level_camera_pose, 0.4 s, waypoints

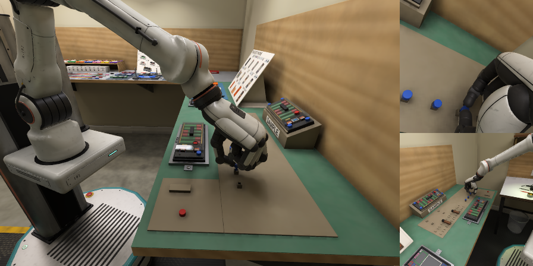R 100 300 378, 0 100 0, 96 0 -29, 0, tips 24 51 154, 26 80 157, 9 64 89, -14 60 80, -31 59 72. Base. Camera 1143, 0 46 89, 100 -1 0
R525575344500600500596500471000t500500500i500500500m500500500r500500500l500500500 B500500500

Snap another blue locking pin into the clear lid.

R516567348500600500597500475000t501511495i502489495r500500499l501500500
